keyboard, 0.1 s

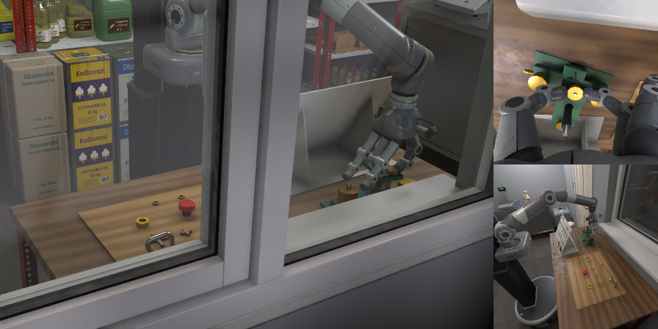R 389 692 1458, 0 100 0, -81 0 -58, 24, tips 0 -26 158, 30 122 160, 0 22 160, -30 119 162. Base. Camera 1641, 2 43 90, 100 -6 0

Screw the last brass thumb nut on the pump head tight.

> a1 e10 x18 thumb 0 2 0 index 0 -4 3 middle 0 -3 -2 ring 0 -3 3
